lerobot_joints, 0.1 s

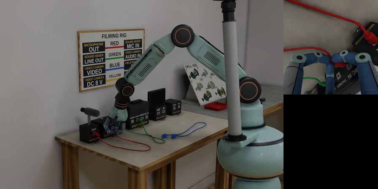R joints -40 40 93 -31 31 62, 477 351 37, 30 0 -95, 95 5 30, 4, tips 0 -10 133, 10 4 133, -9 3 133. Torso joints 287. Base. Camera -743 1527 603, 65 -73 -21, -75 -66 0
{"j1.pos": -39.9, "j2.pos": 39.8, "j3.pos": 93.3, "j4.pos": -31.1, "j5.pos": 31.3, "j6.pos": 61.6, "grip.pos": 3, "thumb_x.pos": 0.0, "thumb_y.pos": -9.5, "thumb_z.pos": 132.7, "index_x.pos": 10.4, "index_y.pos": 4.4, "index_z.pos": 133.5, "middle_x.pos": -9.2, "middle_y.pos": 3.4, "middle_z.pos": 132.5, "t1.pos": 287.2, "forward.pos": 0.0, "left.pos": 0.0, "turn_left.pos": 0.0}

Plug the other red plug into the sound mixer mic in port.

{"j1.pos": -40.0, "j2.pos": 39.9, "j3.pos": 93.6, "j4.pos": -34.0, "j5.pos": 30.4, "j6.pos": 64.1, "grip.pos": 2, "thumb_x.pos": 0.0, "thumb_y.pos": -8.9, "thumb_z.pos": 132.5, "index_x.pos": 7.9, "index_y.pos": 4.6, "index_z.pos": 132.4, "middle_x.pos": -8.0, "middle_y.pos": 4.9, "middle_z.pos": 132.3, "t1.pos": 287.2, "forward.pos": 0.1, "left.pos": 0.0, "turn_left.pos": 0.0}
